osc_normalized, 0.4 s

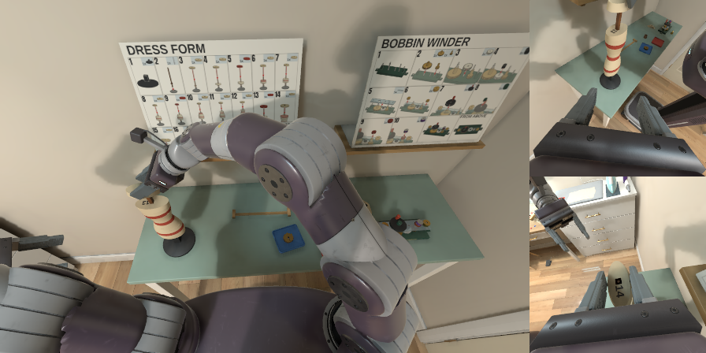R 373 295 343, -4 79 -61, 100 4 0, 41. L 232 471 276, 42 -67 -61, -85 -53 0, 71. Base. Camera 17 0 801, 63 -3 -77, -4 -100 0

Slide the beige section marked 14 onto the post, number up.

[-0.004, 0.001, -0.019, 0.000, 0.000, 0.000, 0.17, -0.002, 0.000, 0.000, 0.000, 0.000, 0.000, -0.52, 0.000, 0.000, 0.000]
